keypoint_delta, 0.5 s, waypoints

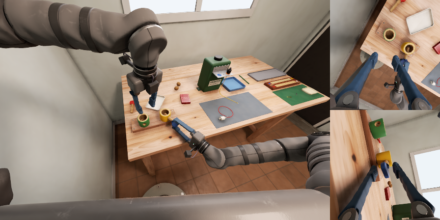R 62 517 339, -67 4 74, 3 -100 9, 45. L -77 326 301, -13 99 11, 76 3 65, 42. Camera 573, 0 76 65, 100 0 0

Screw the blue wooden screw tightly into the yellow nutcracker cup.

R500500500483443488518557513 L499500500502500500502500500
